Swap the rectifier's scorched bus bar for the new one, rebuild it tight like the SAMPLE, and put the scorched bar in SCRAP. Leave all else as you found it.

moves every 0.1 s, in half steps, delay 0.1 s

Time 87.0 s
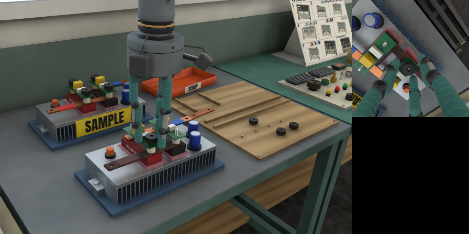C527 R493596411500600500563500422041e539487399

R507500506
R515500511
R519500499
R519500482
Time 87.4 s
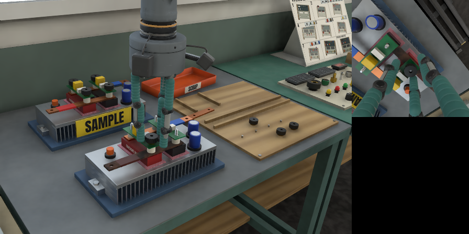C527 R494596412500600500563500422041e539486400

R530500477
R542500486
R545500504
R532498515
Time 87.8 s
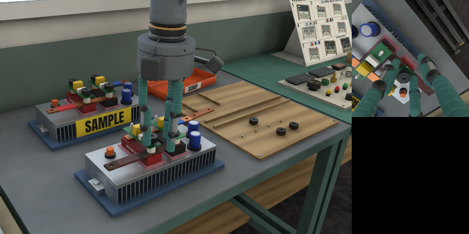C527 R498596408499600500563500422041e543483397

R507500497
R482500475
R455500490
R446500526
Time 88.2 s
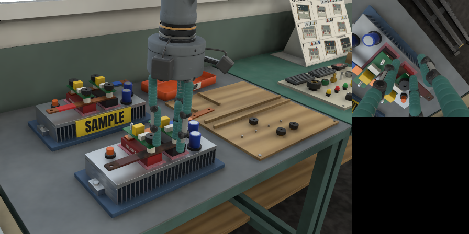C527 R500596407500600499563500422041e543483396

R469502540
R498502527
R516500496
R519498477
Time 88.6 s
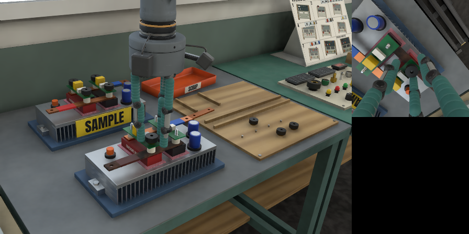C527 R494596413501600499562499422041e539486400

R532500477
R539498491
R541500505
R532500515e515492500
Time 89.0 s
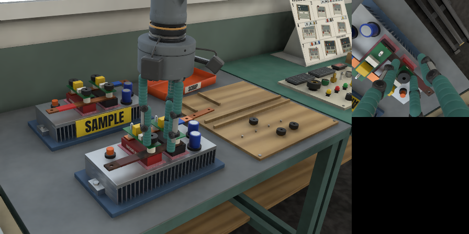C527 R498596408499600500563500422042e542484397

R510500498e506500489
R484500476
R456500492
R444500526
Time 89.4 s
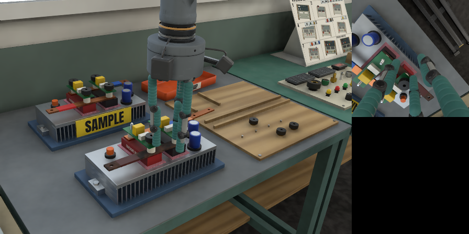C527 R501596407500600499563500422041e544483395

R467502541
R500502528
R518498497
R519496477
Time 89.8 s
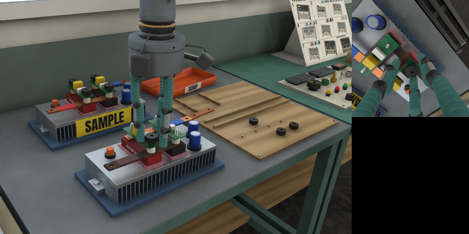C527 R494596413501600499563499422041e539487399

R531498475
R541500488
R541500505
R534500515
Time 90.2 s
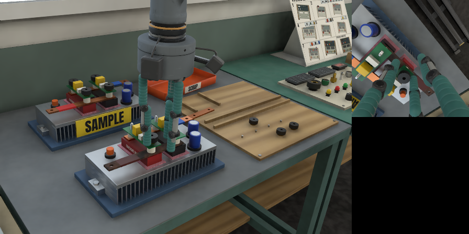C527 R498596408499600500563500422041e542484396

R507500497
R482500475
R456500492
R446502528
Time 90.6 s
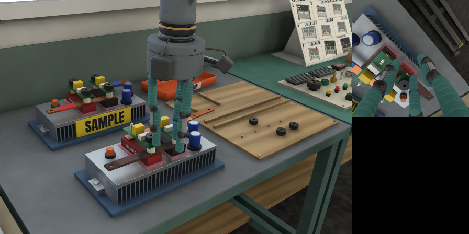C527 R500595407500600499563500422041e543483395

R469502540
R500500526
R516498496
R520498479
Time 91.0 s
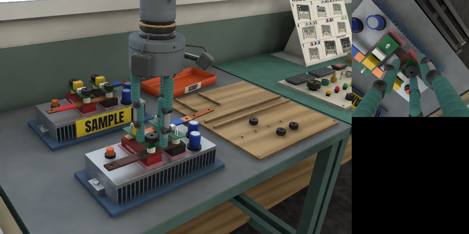C527 R494596413501600499563499422041e539487399

R532500477
R541500488
R541500505
R532500515
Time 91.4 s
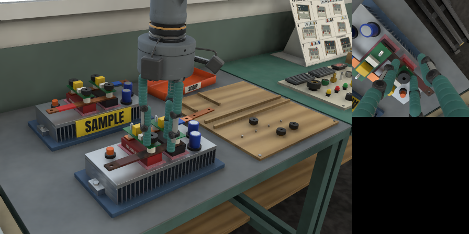C527 R498596408499600500563500422041e542484396

R507500497
R484500476
R458500491
R445500528
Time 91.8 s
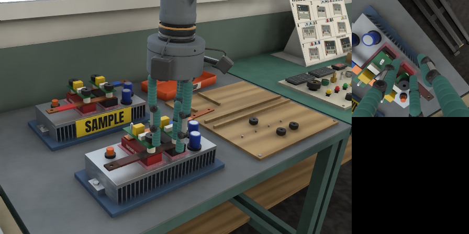C527 R501596407500600499563500422041e544483395

R467502541
R500502526
R517498495
R519496477
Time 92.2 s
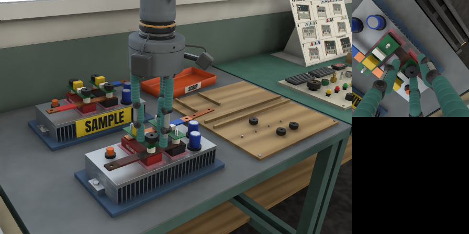C527 R494596413501600499562499422041e539487399

R532498477
R541500488
R541500505
R532500515
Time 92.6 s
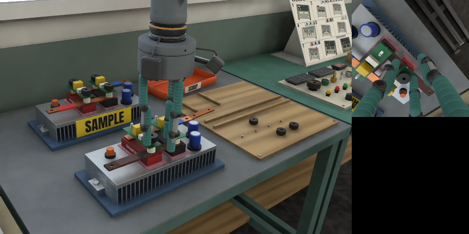C527 R498596408499600500563500422041e543484396

R507500497
R484500476
R458500491
R443500525
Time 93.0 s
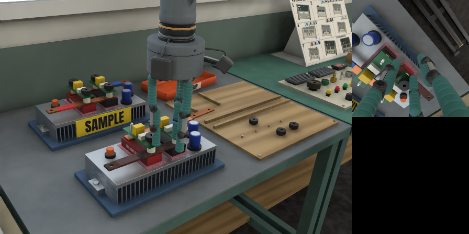C527 R501596407500600499563500422041e543483395

R459502533
R485502517
hold
hold
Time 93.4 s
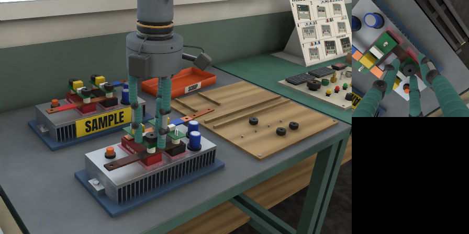C527 R493596412501600499562499422041e538487399

hold
hold
R507500508
R515498511
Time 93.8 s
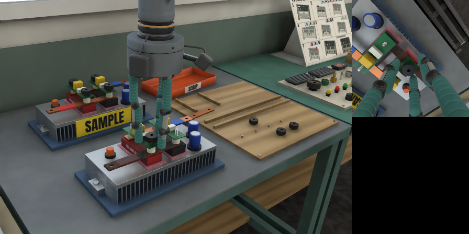C527 R493596411500600500563500422041e539487399

R517498500
R519500484
R531500479
R542500486
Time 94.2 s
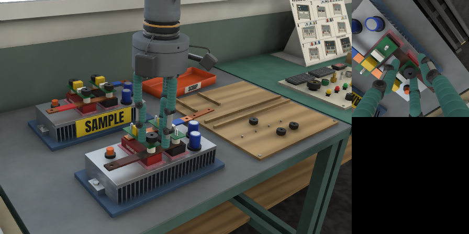C527 R495596411499600500563501422042e541485398

R545500504
R532500515
R507500495
R481502473
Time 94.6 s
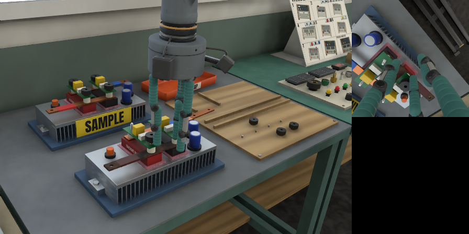C527 R502595410499600500563500422040e544482397

R455502490
R446500526
R469500540
R498500527
